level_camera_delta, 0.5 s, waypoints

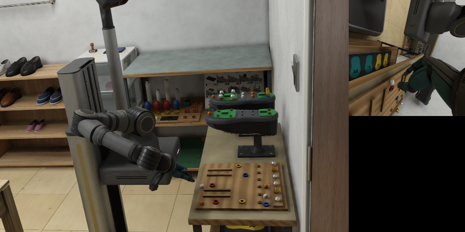R -25 737 1225, 77 63 4, -19 17 97, 12, tips 13 22 105, 13 57 106, 6 37 63. Base. Camera 790, -4 38 92, 99 11 0

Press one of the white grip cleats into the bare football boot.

R510509498500500500501t500500500i500500500m500500500 B500500500
